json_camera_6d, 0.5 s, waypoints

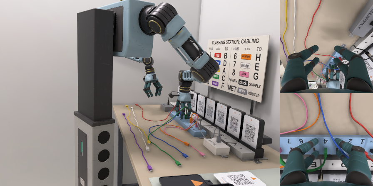R 244 125 1338, -4 98 17, -21 -18 96, 39, tips 19 -27 131, 19 27 131, -19 35 131, -19 -28 131. L 90 9 1511, 16 98 -7, 86 -11 49, 39, tips 18 27 131, 19 -27 131, -19 -27 131, -19 27 131. Base. Camera 407, 3 -98 -18
{"right": {"position": [0.244, 0.125, 1.338], "rotation": [-0.977, -0.001, -0.212, -0.208, -0.179, 0.962], "gripper": 0.039, "thumb": [0.019, -0.027, 0.131], "index": [0.019, 0.027, 0.131], "middle": [-0.019, 0.035, 0.131], "ring": [-0.019, -0.028, 0.131]}, "left": {"position": [0.090, 0.009, 1.511], "rotation": [-0.480, 0.137, 0.866, 0.862, -0.110, 0.495], "gripper": 0.039, "thumb": [0.018, 0.027, 0.131], "index": [0.019, -0.027, 0.131], "middle": [-0.019, -0.027, 0.131], "ring": [-0.019, 0.027, 0.131]}, "base": [0.000, 0.000, 0.000]}

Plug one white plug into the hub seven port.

{"right": {"position": [0.244, 0.104, 1.334], "rotation": [-0.977, -0.002, -0.212, -0.208, -0.178, 0.962], "gripper": 0.039, "thumb": [0.019, -0.028, 0.131], "index": [0.019, 0.028, 0.131], "middle": [-0.019, 0.029, 0.131], "ring": [-0.019, -0.028, 0.131]}, "left": {"position": [-0.010, 0.011, 1.606], "rotation": [-0.237, -0.214, 0.948, 0.971, -0.038, 0.234], "gripper": 0.038, "thumb": [0.018, 0.027, 0.131], "index": [0.019, -0.027, 0.131], "middle": [-0.019, -0.027, 0.131], "ring": [-0.019, 0.027, 0.131]}, "base": [0.000, 0.000, 0.000]}
